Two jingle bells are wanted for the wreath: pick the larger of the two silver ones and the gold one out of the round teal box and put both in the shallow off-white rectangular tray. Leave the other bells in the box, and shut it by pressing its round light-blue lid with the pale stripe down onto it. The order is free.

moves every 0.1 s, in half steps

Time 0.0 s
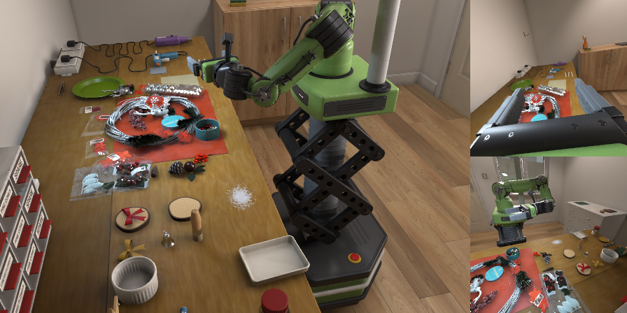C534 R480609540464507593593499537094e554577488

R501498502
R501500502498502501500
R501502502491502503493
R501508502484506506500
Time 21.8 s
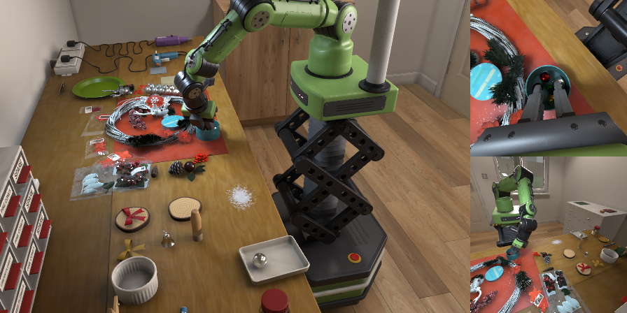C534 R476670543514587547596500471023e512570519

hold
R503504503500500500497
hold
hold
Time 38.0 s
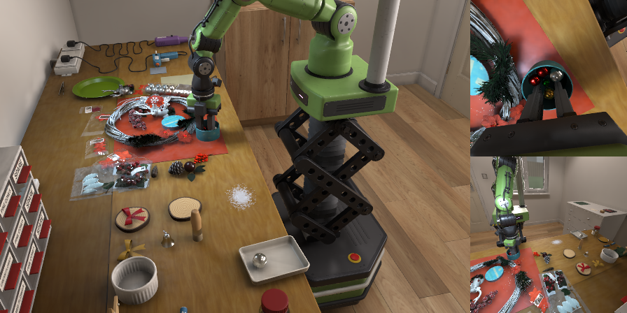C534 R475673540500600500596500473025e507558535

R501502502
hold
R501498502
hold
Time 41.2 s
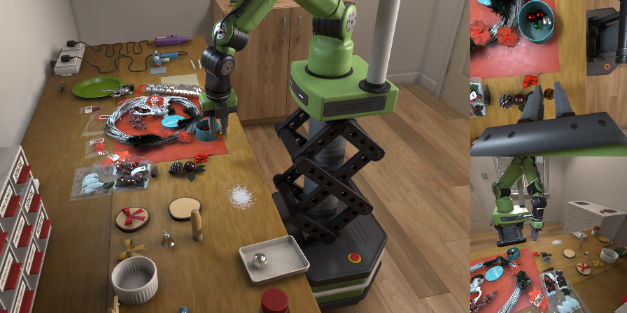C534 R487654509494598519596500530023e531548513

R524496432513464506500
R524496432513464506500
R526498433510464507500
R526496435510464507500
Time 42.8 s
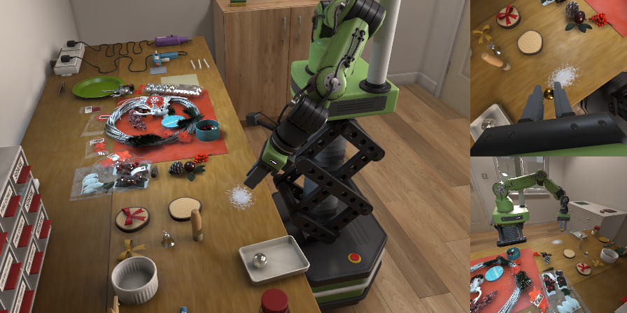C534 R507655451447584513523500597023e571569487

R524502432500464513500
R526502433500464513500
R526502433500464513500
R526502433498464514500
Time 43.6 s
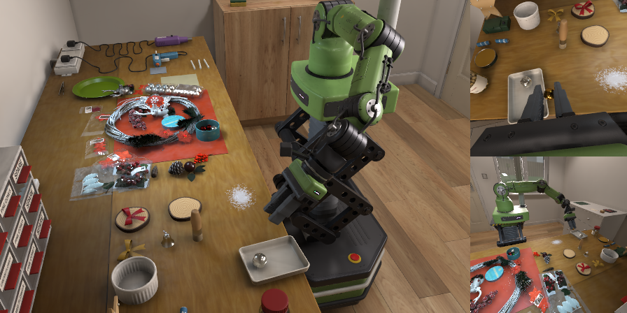C534 R518658422434573481471499596023e582584485

R521530442495468511500
R520536447495472509500
R514532460496478507500
R507522475496484505500
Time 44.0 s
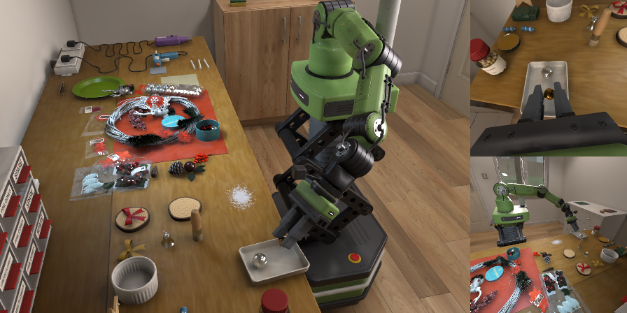C534 R522665411435568466453499588023e582594485

R503510488
hold
hold
hold
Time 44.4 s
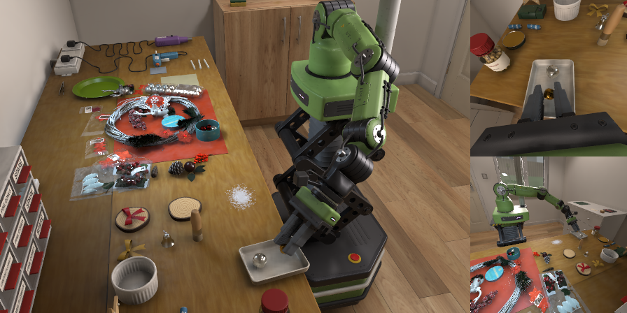C534 R522667409435567463450499586023e582597485

hold
hold
R499496504
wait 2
R501496502
hold
R501498502
R501510502
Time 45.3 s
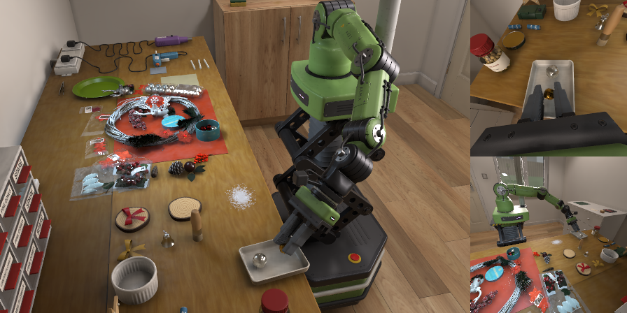C534 R522667409435567463450499586023e582597485

R501520502498498499500
R499522502
R501518502500500500509
R501510502
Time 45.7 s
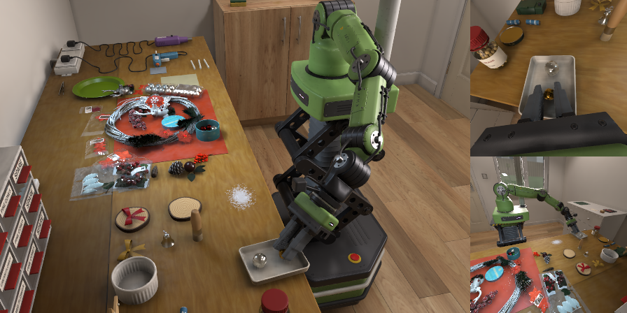C534 R522671409436567462449500586023e581601485

hold
hold
hold
hold
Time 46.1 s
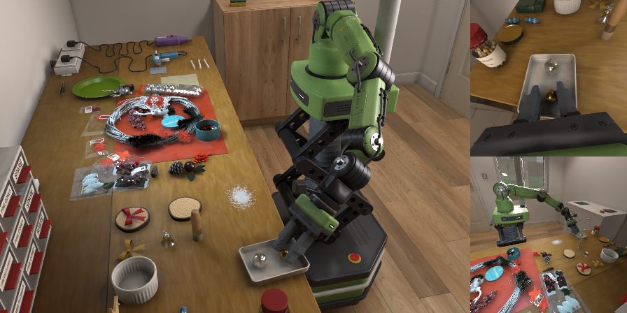C534 R522672409436567463449500586032e580601485

hold
hold
hold
hold
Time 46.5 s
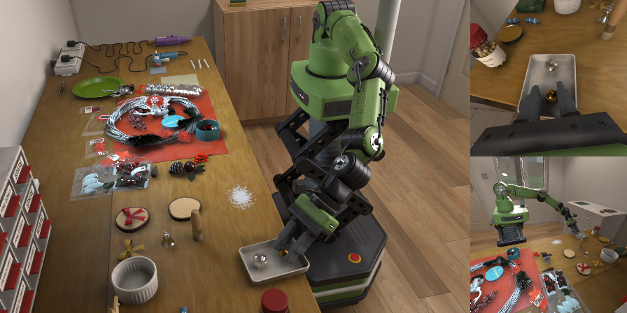C534 R522672409436567463449500586032e580601485

hold
R505482506
R505464512498500499503
R496444528499502498500
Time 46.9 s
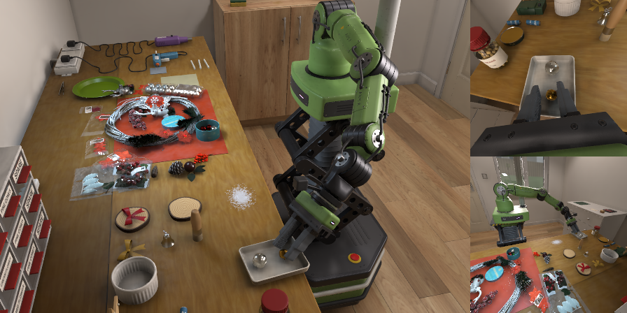C534 R523669410436567462449500586032e583597485

R479432550501506498506
R464428566502510499500
R456434579502512499503
R451446588503514497500
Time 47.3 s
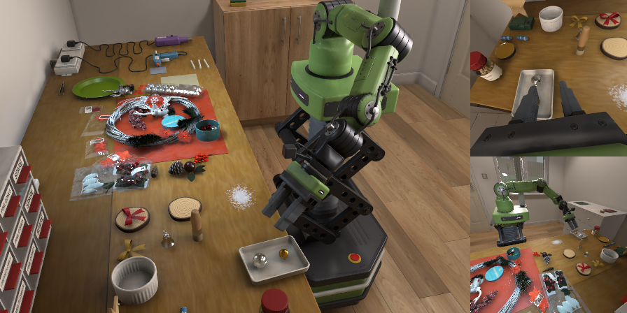C534 R516656422435568466454500589040e587580486

R449456595503514497504
R448472599501514496500e495454509
R449484602501516496504
R449490602503516497500
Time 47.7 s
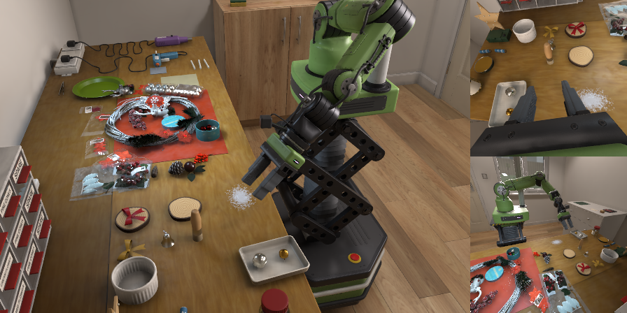C534 R506650441434570473463501593048e586569488

R448494604503516497504
R448496606501514496500
R448496604501514498503
R448494604501514498500
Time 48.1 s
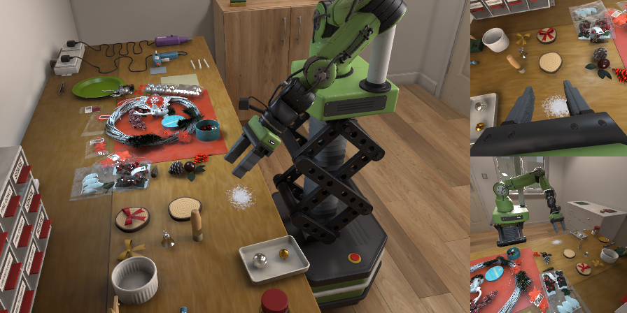C534 R495649462433572481473501596055e580563489

R451494602501516496504
R450496604501516496500
R451498602501514496504e446490507
R448498604501514496500e441494508
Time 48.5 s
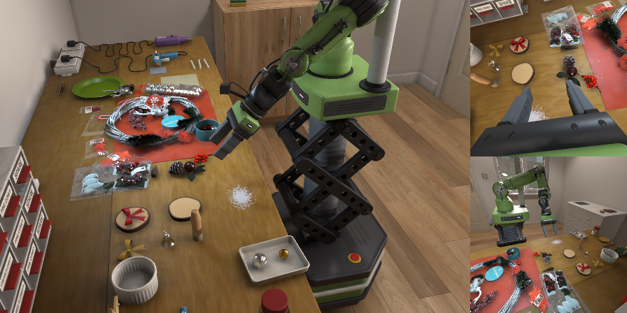C534 R484649483433573488483501599063e570560490

R450498604501514496504
R451498602501514496500
R451498602501514496505
R451498602501516496500
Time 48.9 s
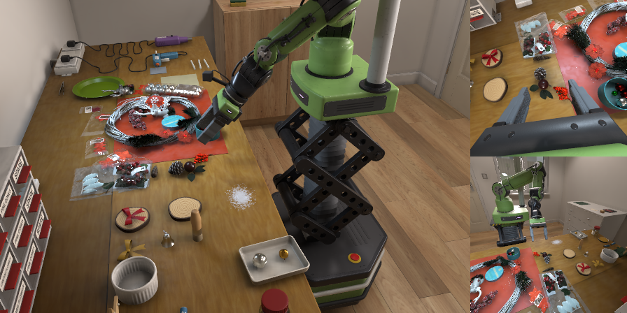C534 R473649504434575495493500600072e555558494

R451498602499516496504
R451500602499514496500e421500535
R450500604499514496504e420506539
R450502604501514496500e423506542
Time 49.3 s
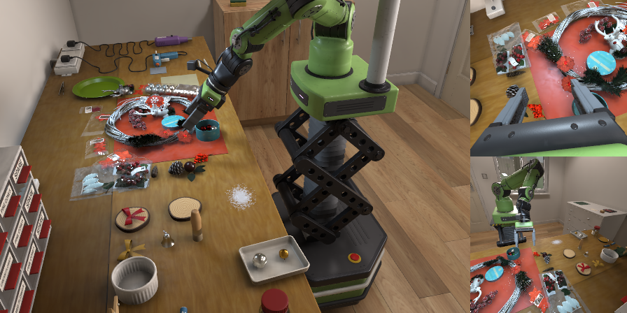C534 R463650525437577502504500600080e538558501

R451500602499514498504
R452502600499514498500
R455504597499514498500
R459512590499512496500
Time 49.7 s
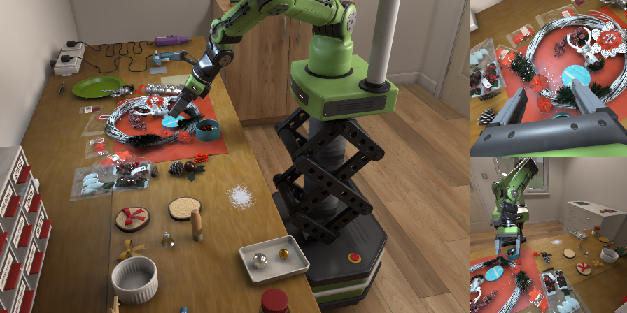C534 R452651545439579508514500599084e522559512

R464520579499510498500
R470528566501508498500
R476534551500508500503
R482532539500506500500
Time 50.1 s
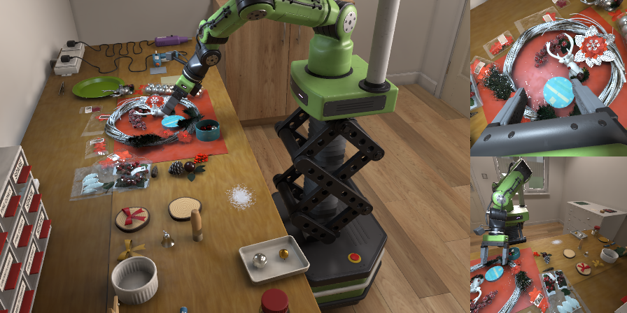C534 R445657559441580512520500598084e512565520

R488526528500504500500
R495514517
hold
R501496502
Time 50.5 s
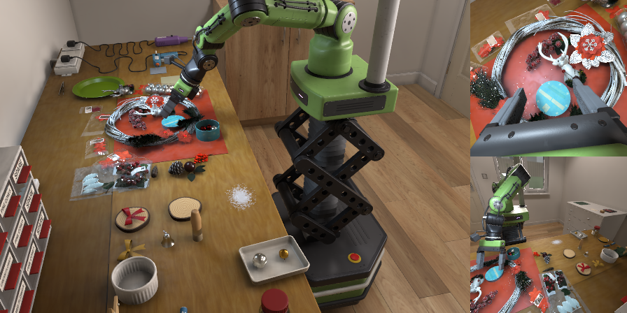C534 R443661563441580513522500598087e509569523

hold
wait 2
R501508502
R503520503
R505534504e493536494
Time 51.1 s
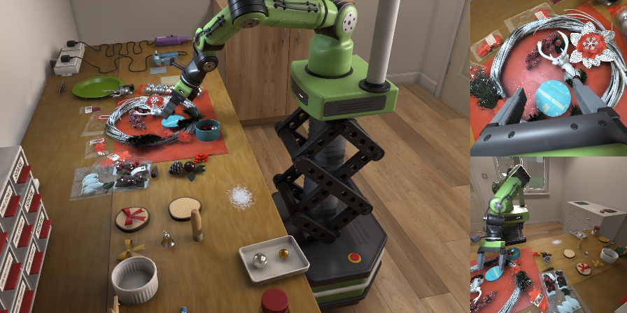C534 R443663563441580513522500598087e509570523

R505538504
R503534503
R503524503
R504516501
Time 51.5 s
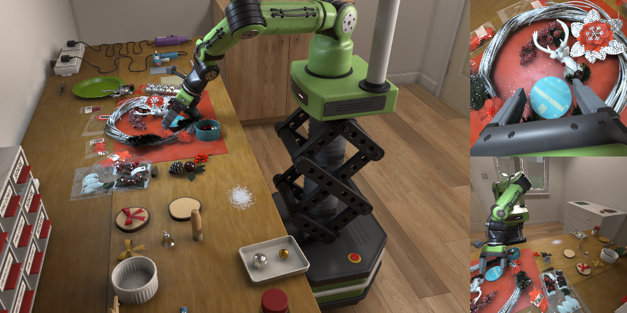C534 R444670563441580513522500598087e507577522

R502510501
hold
R501500502
hold
R501500502500500500483
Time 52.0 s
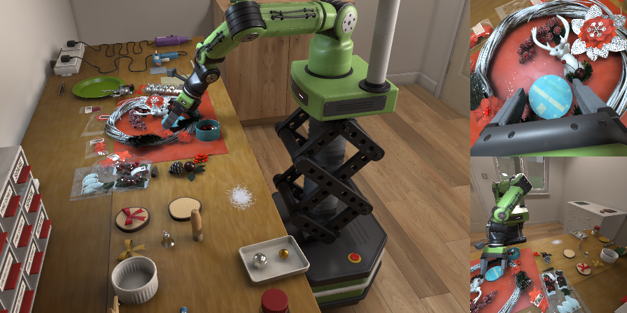C534 R444671563441580513522500598087e507578522

hold
hold
hold
R500498500
hold
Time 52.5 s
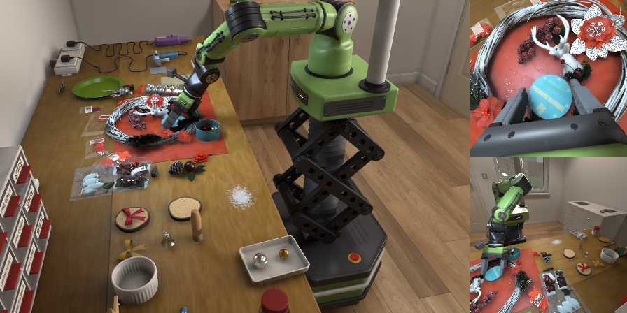C534 R444672563441580514522499598080e507579522

hold
hold
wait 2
R501496502501500504500
R500492500501500511500
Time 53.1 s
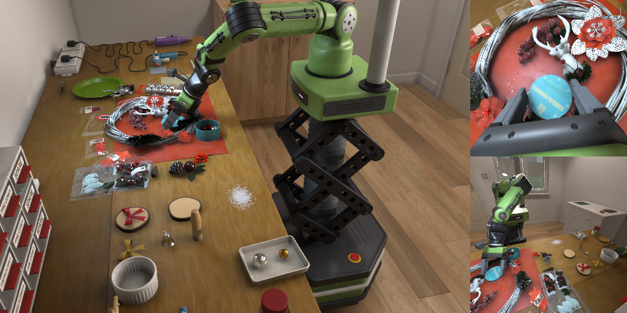C534 R444671563441579514522500598080e507579521

R500488500504500520500
R502486501506502529500
R502484499507500531500
R499484498507500531500
